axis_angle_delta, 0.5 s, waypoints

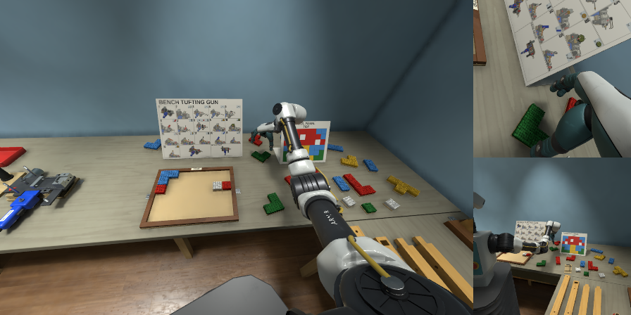R 619 -445 108, 0 0 -100, 88 47 0, 90, tips 15 -6 124, 24 99 125, 6 99 125, -10 40 66, -21 39 60. Base. Head -26 38. Camera 124 -42 600, 64 -34 -69, -43 -90 5

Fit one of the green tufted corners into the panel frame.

position: 0.8 -0.4 -7.7; rotation: 0.02 -0.01 -1.00 6.5; gripper: 9.0; thumb: 0.0 0.0 0.0; index: 0.0 0.0 0.0; middle: 0.0 0.0 0.0; ring: 0.0 0.0 -0.1; little: 0.0 0.0 0.0
